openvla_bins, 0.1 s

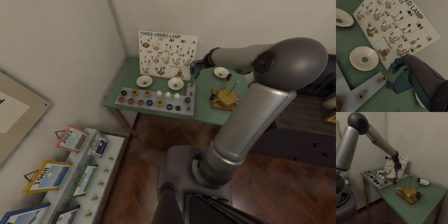R 176 -247 758, 0 50 87, -33 -82 47, 28, tips 15 26 124, 23 68 125, 6 68 125, -10 41 66, -21 39 60. Base. Camera 1445, 0 -50 -87

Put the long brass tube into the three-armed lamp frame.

128 129 129 128 128 128 74 128 128 128 128 128 128 128 128 128 128 128 128 128 128 128 128 128 128
